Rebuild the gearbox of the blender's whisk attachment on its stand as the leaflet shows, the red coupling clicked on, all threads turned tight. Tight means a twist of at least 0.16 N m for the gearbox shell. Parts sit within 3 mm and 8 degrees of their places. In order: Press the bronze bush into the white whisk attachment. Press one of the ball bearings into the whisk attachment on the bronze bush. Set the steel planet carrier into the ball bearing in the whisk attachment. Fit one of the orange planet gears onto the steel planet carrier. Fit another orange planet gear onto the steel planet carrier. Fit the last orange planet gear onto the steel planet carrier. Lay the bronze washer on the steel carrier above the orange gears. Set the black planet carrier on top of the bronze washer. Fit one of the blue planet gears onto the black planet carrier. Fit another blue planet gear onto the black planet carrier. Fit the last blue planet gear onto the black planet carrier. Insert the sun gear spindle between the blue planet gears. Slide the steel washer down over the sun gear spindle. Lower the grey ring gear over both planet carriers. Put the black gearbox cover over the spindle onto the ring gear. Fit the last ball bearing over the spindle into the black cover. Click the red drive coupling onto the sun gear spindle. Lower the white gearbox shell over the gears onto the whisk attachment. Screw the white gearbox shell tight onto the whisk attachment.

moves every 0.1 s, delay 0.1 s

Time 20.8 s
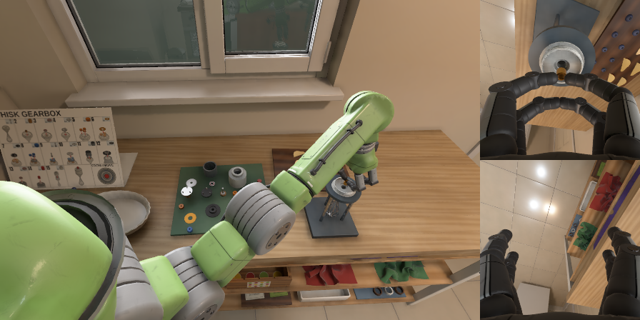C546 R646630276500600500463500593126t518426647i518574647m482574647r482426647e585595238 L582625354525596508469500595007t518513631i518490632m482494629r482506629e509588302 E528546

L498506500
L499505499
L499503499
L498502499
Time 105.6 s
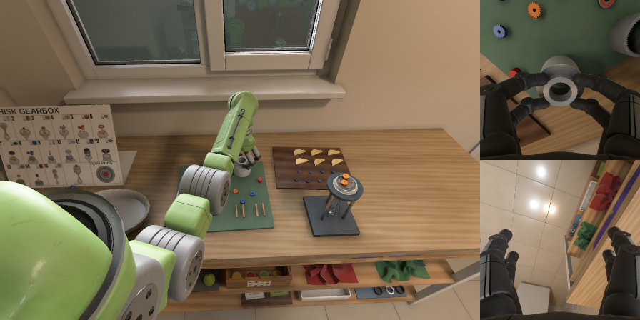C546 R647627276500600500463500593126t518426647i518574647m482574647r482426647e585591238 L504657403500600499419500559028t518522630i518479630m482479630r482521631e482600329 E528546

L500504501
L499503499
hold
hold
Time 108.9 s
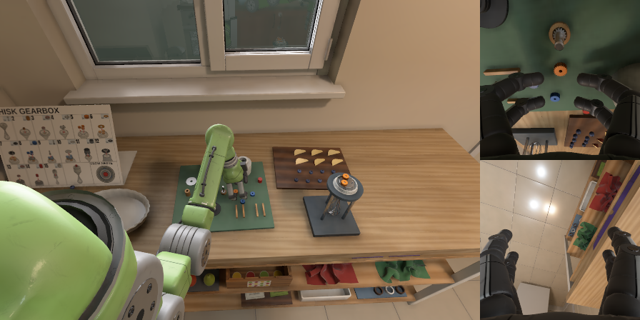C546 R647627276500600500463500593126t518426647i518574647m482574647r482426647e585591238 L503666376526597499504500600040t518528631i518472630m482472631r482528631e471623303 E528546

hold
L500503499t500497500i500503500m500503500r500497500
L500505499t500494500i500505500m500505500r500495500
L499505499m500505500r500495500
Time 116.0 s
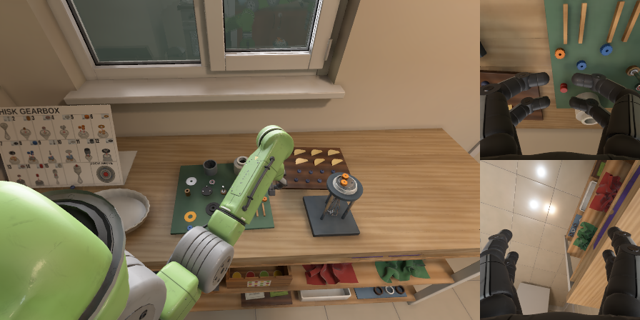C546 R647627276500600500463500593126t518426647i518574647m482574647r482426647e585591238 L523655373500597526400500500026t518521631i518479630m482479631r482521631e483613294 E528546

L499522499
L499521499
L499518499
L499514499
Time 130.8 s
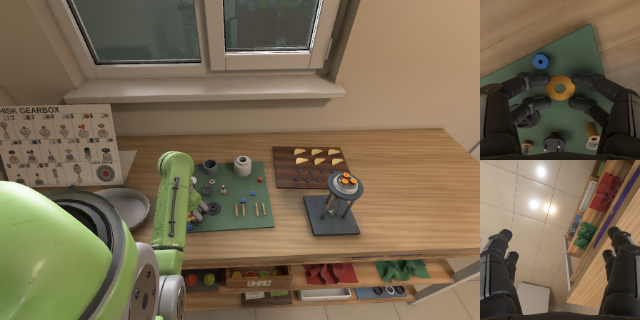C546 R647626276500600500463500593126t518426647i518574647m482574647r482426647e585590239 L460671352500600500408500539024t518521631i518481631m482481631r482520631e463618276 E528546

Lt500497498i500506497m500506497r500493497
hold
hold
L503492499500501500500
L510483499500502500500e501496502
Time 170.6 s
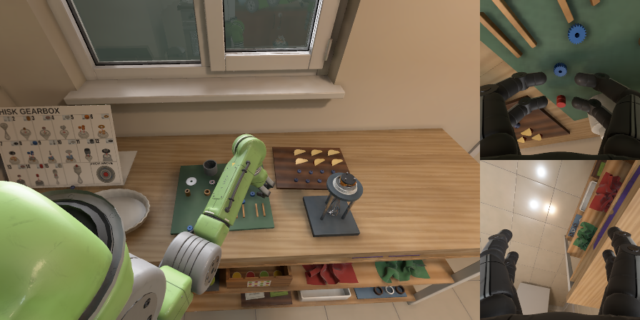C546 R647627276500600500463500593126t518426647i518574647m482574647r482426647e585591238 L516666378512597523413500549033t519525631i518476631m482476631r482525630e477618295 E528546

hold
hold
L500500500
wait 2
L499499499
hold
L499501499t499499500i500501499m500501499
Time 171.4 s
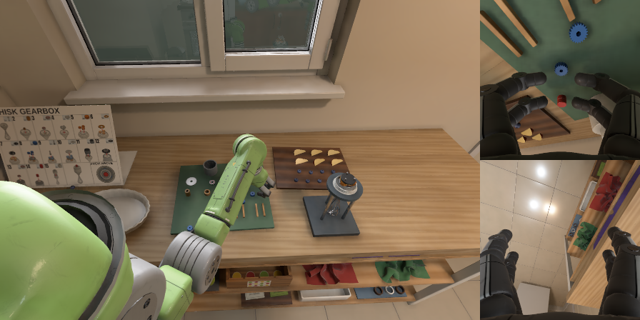C546 R647627276500600500463500593126t518426647i518574647m482574647r482426647e585591238 L516666378512597523413500549033t519525631i518476631m482476631r482525630e477618295 E528546

L498505499t499496499i500505498m500505498r500496499
L498507499t500497500i500503500m500502500r500498500
L499507499t500499500i500501500m500501500
L499505499t500498499i500504499m500504499r500496499
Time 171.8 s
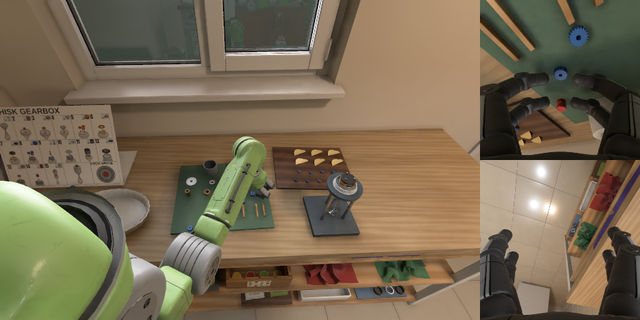C546 R647627276500600500463500593126t518426647i518574647m482574647r482426647e585591238 L516669378512597522413500549027t518522630i518479630m482478630r482523630e477619294 E528546

L499503499t500501500i500501500m500501500r500499500
L499502499t500499500i500504499m500504499r500496499
Lt500500501i500499501m500499501r500500501
Li500498501
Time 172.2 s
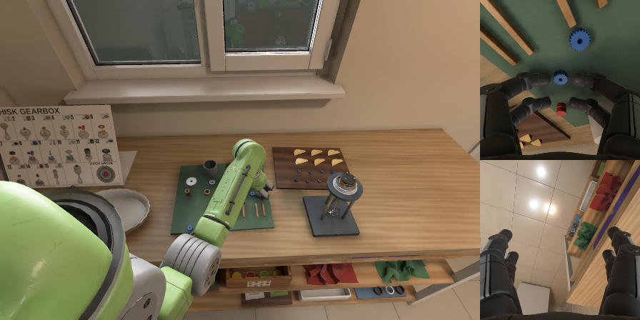C546 R647627276500600500463500593126t518426647i518574647m482574647r482426647e585591238 L516670378512597523413500549024t518521630i518481630m482481630r482520630e476619294 E528546

Lm500498501
hold
Lt500494500i500505500m500505500r500495500
Li500505500m500505500
Li500505500m500505500r500495500
Lt500497500i500505500m500505500r500495500
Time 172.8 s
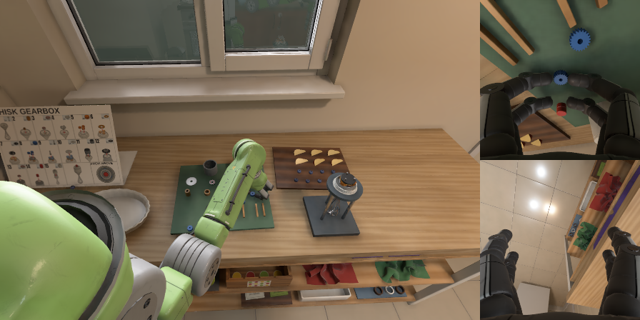C546 R647627276500600500463500593126t518426647i518574647m482574647r482426647e585591238 L516670378512597523413500549017t518516631i518484630m482484630r482516631e476619294 E528546

Li500505500m500505500r500495500
Lt500502500i500499500m500505500r500495500
Li500499500m500505500r500495500
Lm500505500r500495500
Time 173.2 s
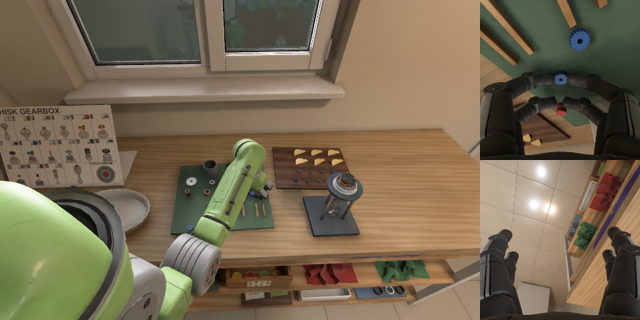C546 R647627276500600500463500593126t518426647i518574647m482574647r482426647e585591238 L516670378512597523413500549015t518516631i518485631m482489631r482511631e476619294 E528546

Lm500505500r500495500
Lt500498500i500501500m500501500r500499500
Lt500496499i500505498m500503498r500497498
Lt500495498r500497497
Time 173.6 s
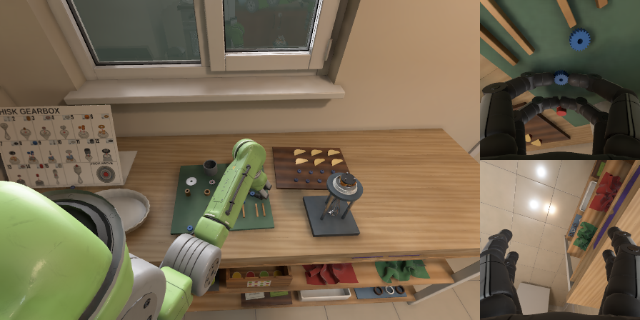C546 R647627276500600500463500593126t518426647i518574647m482574647r482426647e585591238 L516670378512597523413500549015t518516631i518485631m482493631r482507631e476619294 E528546

Lt500496499i500505498m500504498r500496498
hold
hold
L503490498
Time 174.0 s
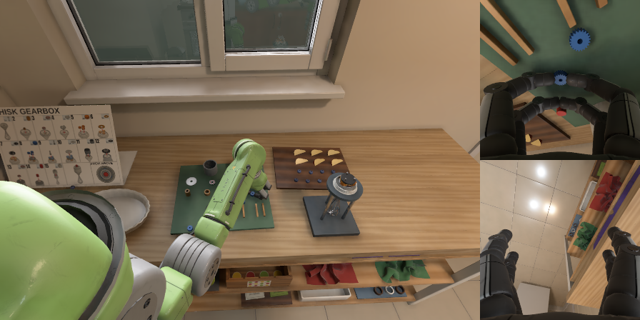C546 R647627276500600500463500593126t518426647i518574647m482574647r482426647e585591238 L516670378512597523413500549012t518514631i518486630m482494630r482506630e476619294 E528546

L508480497500501499500
L519472493500505500500
L529468488500508500500
L534465486500509500500
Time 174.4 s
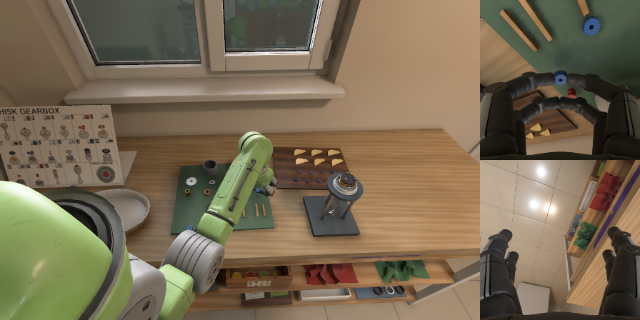C546 R647627276500600500463500593126t518426647i518574647m482574647r482426647e585591238 L524659375514597522417500555012t518514631i518486630m482494630r482506630e480615295 E528546

L536463486500509500500i500505498m500504498r500496498
L537462486499509500500t500496498i500506498
L537463485499510500500
L537463485500510499500
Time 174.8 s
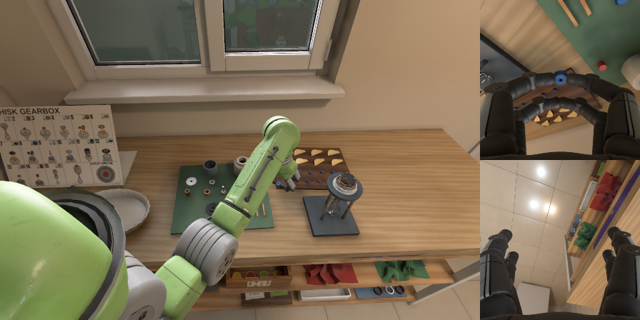C546 R647627276500600500463500593126t518426647i518574647m482574647r482426647e585591238 L540643369517597520425499566012t518514631i518487631m482494630r482506630e487606297 E528546

L537463485500510499500
L537463485500510500500
L538464484499510500500
L539466484499509499500
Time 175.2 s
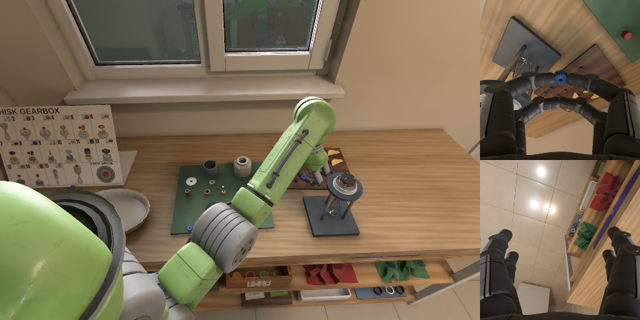C546 R647627276500600500463500593126t518426647i518574647m482574647r482426647e585591238 L558627362519597517436500577012t518514631i518487631m482494630r482506630e496595300 E528546

L539469484500509499500
L538476485500508500500
L534483486500505500500
L525491489500502499500r500495497
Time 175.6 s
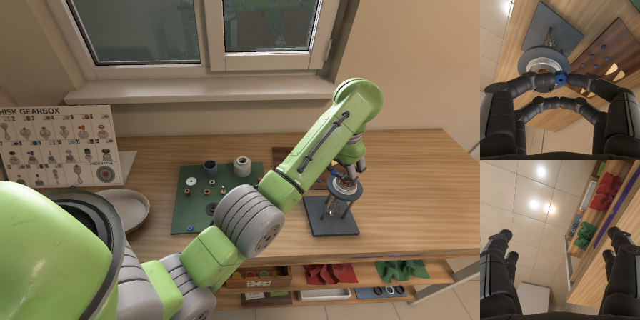C546 R647627276500600500463500593126t518426647i518574647m482574647r482426647e585591238 L573617356521597514445500583012t518514631i518487631m482494630r482506630e505587301 E528546

L516497493i500506497m500505497
L507499497
hold
hold
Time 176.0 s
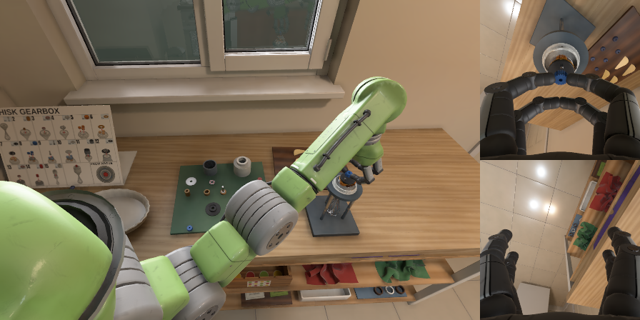C546 R646627276500600500463500593126t518426647i518574647m482574647r482426647e584591238 L579616354521597514445500584012t518514631i518487631m482494630r482506630e510584301 E528546

hold
hold
hold
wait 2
L497499499
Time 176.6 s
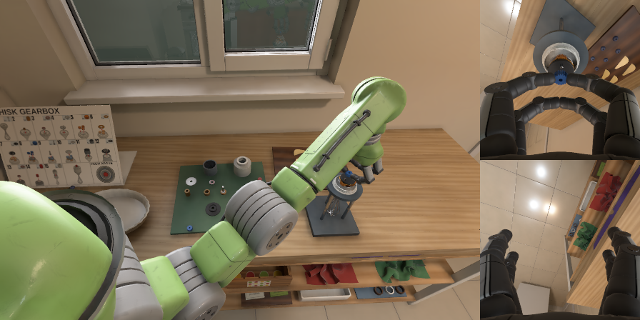C546 R646627276500600500463500593126t518426647i518574647m482574647r482426647e584591238 L579616354522597514445500584012t518514631i518487631m482494630r482506630e509584301 E528546

hold
hold
hold
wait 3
L498503500
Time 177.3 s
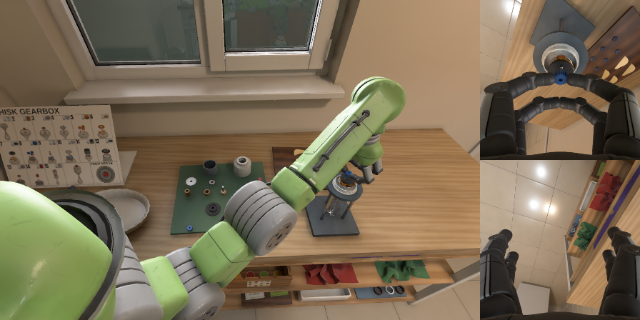C546 R646627276500600500463500593126t518426647i518574647m482574647r482426647e585591238 L579616354522597514445500584012t518514631i518487631m482494630r482506630e509584301 E528546

L498506500
L498507499
L498506499
L498505499
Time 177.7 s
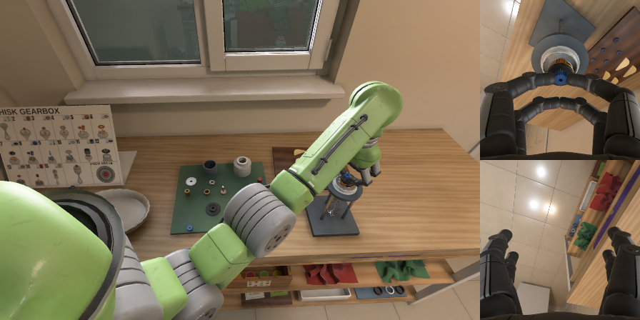C546 R646627276500600500463500593126t518426647i518574647m482574647r482426647e585591238 L579618354521597514445500584012t518514631i518487631m482494630r482506630e509586300 E528546

L498504500
L499504500
L499504499
L498503499
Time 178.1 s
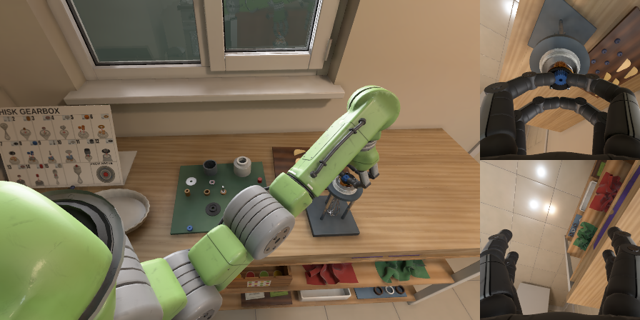C546 R646627276500600500463500593126t518426647i518574647m482574647r482426647e585591238 L579621354522597514445500584012t518514631i518487631m482494630r482506630e509588300 E528546

L498502499
hold
hold
hold
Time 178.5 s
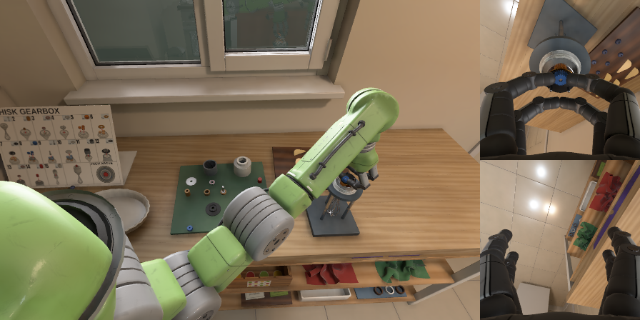C546 R646627276500600500463500593126t518426647i518574647m482574647r482426647e585591238 L579621354522597514445500584012t518514631i518487631m482494630r482506630e509588300 E528546

Lm500504498r500496498
Lt500498499i500503499m500502499r500498499
Lt500501500i500500501m500499500r500501500
Li500499500
Lt500502500i500498500m500498500r500502500
Lt500502500i500497500m500498500r500502500
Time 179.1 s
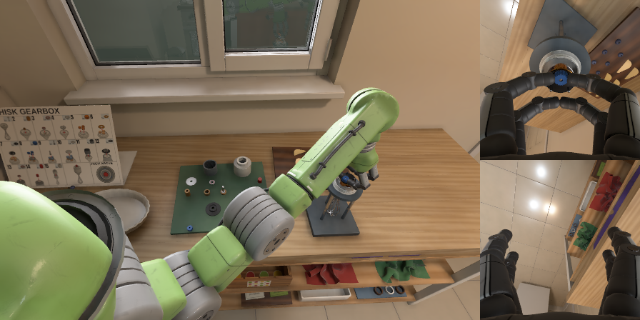C546 R647627276500600500463500593126t518426647i518574647m482574647r482426647e585591238 L579621354521597514445500584015t518516631i518485631m482492630r482508630e509588300 E528546

Lt500504500i500496500m500496500r500504500
Lt500507500i500491500m500489500r500511500
Lt500505500r500511500
Lt500502500i500496500
Lt500498500i500502500
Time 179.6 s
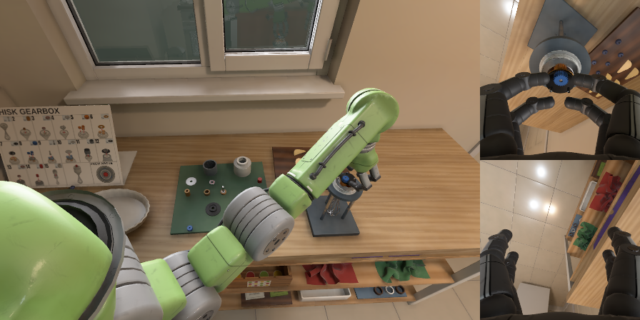C546 R646627276500600500463500593126t518426647i518574647m482574647r482426647e585591238 L579622354522597514445500584029t518522631i518477631m482482630r482518630e508588300 E528546

Lm500498500
hold
hold
L496491501500502500500t500501500i500499500m500499500r500501500
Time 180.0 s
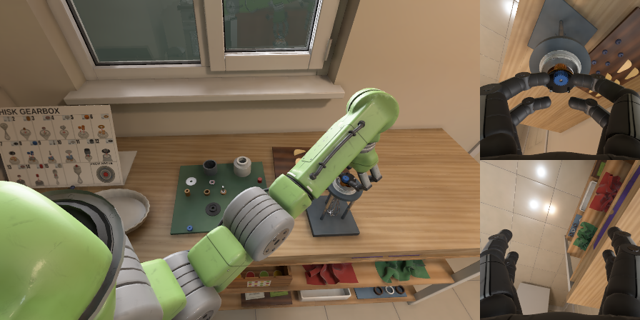C546 R646627276500600500463500593126t518426647i518574647m482574647r482426647e585591238 L579622354522597514445500584025t518520631i518480631m482480630r482520630e509588300 E528546

L492484504500505500500i500499500
L485487507500509500500
L476495510500513500500
L469504511500516500500
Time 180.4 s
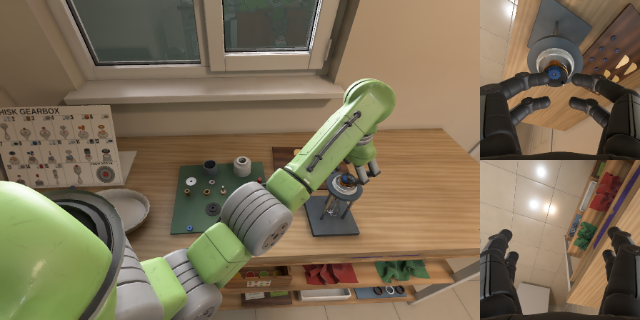C546 R646627276500600500463500593126t518426647i518574647m482574647r482426647e584591238 L576617356522597512452500588026t518521631i518479631m482479630r482521630e507586302 E528546

L465511511500517500500
L461516509500518500500
L458518507500518500500
L456520505500517500500
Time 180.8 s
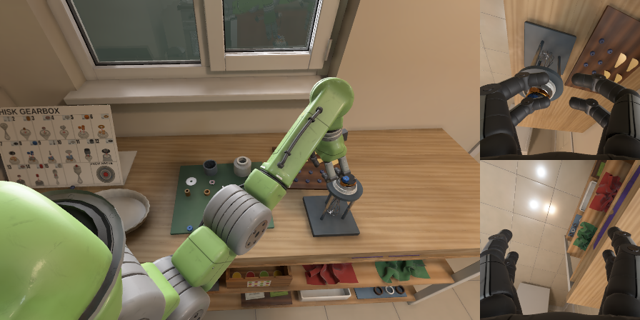C546 R647627276500600500463500593126t518426647i518574647m482574647r482426647e585591238 L559622361525597506480500598027t518521631i518479631m482479630r482521630e495593303 E528546

L454522503500517500500
L452522501500517500500
L450521500499517501500
L450521498499516501500
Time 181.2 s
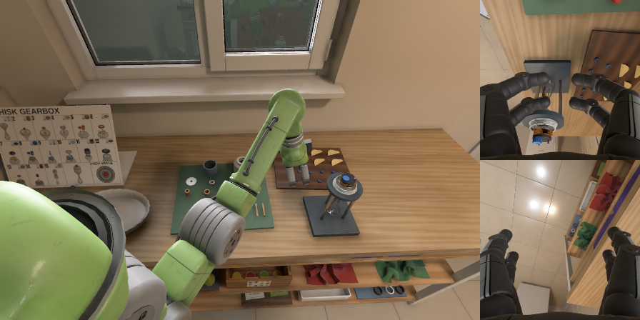C546 R647627276500600500463500593126t518426647i518574647m482574647r482426647e585591238 L542631362527596500502499600027t518521631i518479631m482479630r482521630e487599301 E528546

L450520495500515500500
L450520493500515501500
L451519492500515501500
L451519489500514501500
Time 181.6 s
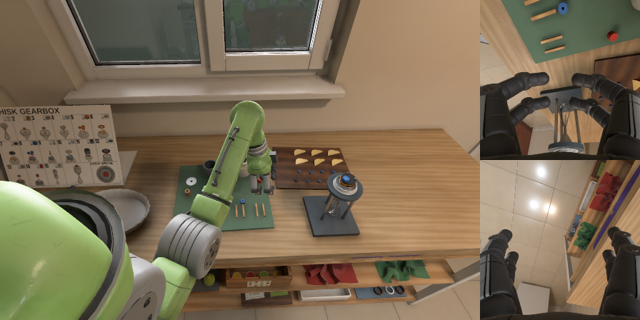C546 R647627276500600500463500593126t518426647i518574647m482574647r482426647e585591238 L518641360525597493529500596027t518521631i518479631m482479630r482521630e474606295 E528546

L451518487500514501500
L451518486499514501500
L452517484499513501500
L453517481500513500500
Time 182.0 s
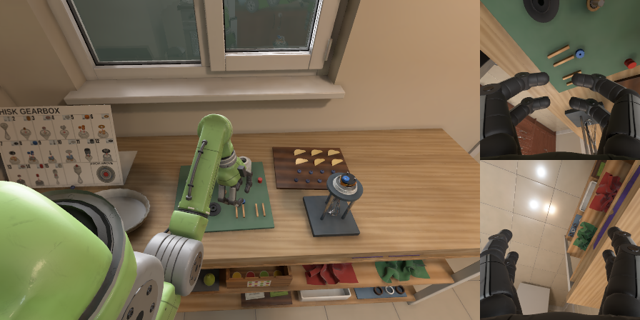C546 R647627276500600500463500593126t518426647i518574647m482574647r482426647e585591238 L496649354523597487549500587027t518521631i518479631m482479630r482521630e467610288 E528546

L454518479500513500500
L455518477500514501500
L457518476500513501500
L463518477499508501500
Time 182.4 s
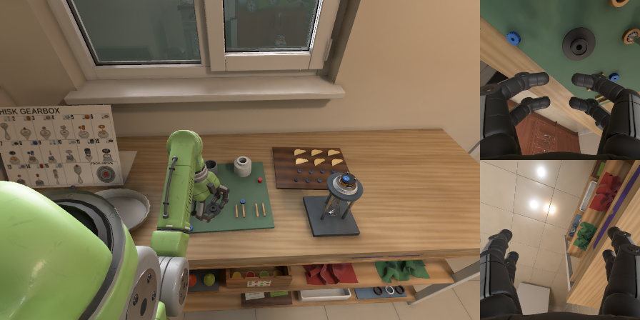C546 R647627276500600500463500593126t518426647i518574647m482574647r482426647e585591238 L478656346521597484564499577027t518521631i518479631m482479630r482521630e463613281 E528546

L470519479
L480517485
L490513492
L496507497
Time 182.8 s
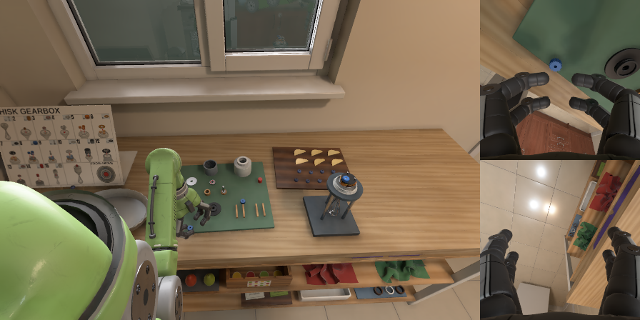C546 R647627276500600500463500593126t518426647i518574647m482574647r482426647e585591239 L465664338519596482569500573027t518521631i518479631m482479630r482521630e462617274 E528546

hold
hold
hold
hold
hold
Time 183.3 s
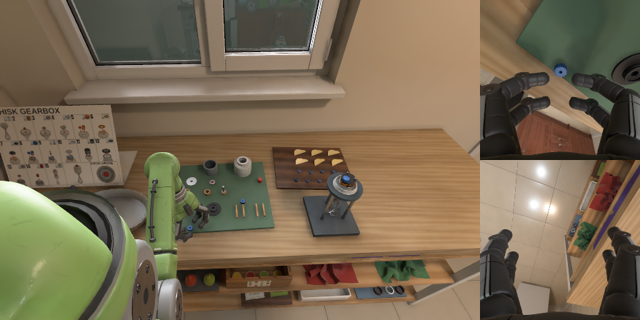C546 R647627276500600500463500593126t518426647i518574647m482574647r482426647e585591239 L464666337519597482569500573027t518521631i518479631m482479630r482521630e462619273 E528546

L500500499
hold
L500500499
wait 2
L500503499
L500506499
L499507499
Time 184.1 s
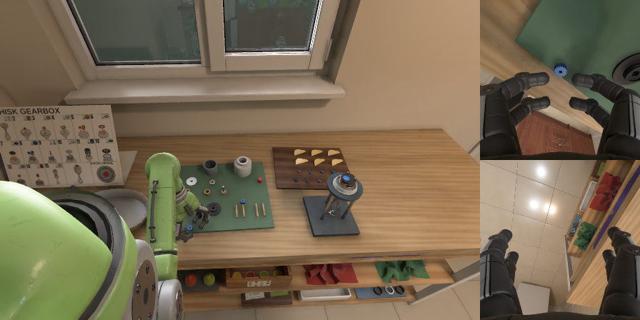C546 R647627276500600500463500593126t518426647i518574647m482574647r482426647e585591239 L465667337519597482569500573027t518521631i518479631m482479630r482521630e462619273 E528546

L499507500
L499505500
L499503499
hold
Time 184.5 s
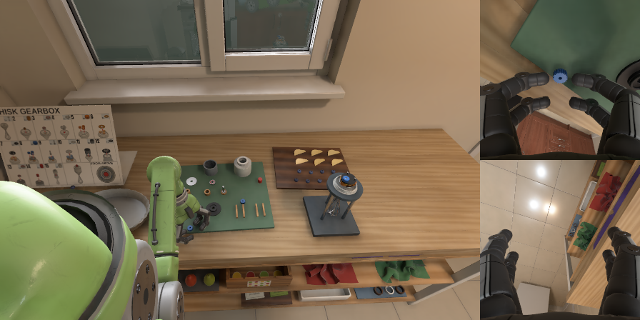C546 R647627276500600500463500593126t518426647i518574647m482574647r482426647e585591238 L465670337519597482569500573027t518521631i518479631m482479630r482521630e462622273 E528546

hold
Lt500497500i500503500m500502500r500498500
Lt500494500i500505500m500505500r500495500
hold
Li500505500m500505500r500495500
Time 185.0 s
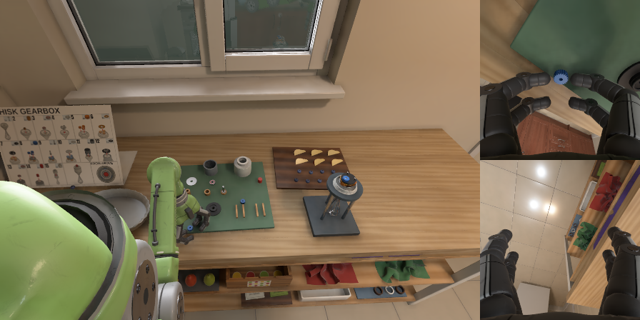C546 R647627276500600500463500593126t518426647i518574647m482574647r482426647e585591239 L465670337519597482569500573019t518517631i518482630m482482630r482518630e462622273 E528546

Lt500498500i500505500m500505500r500495500
Lt500498500i500505500m500505500r500495500
Lt500502500i500499500m500505500r500495500
Li500499500m500505500r500495500
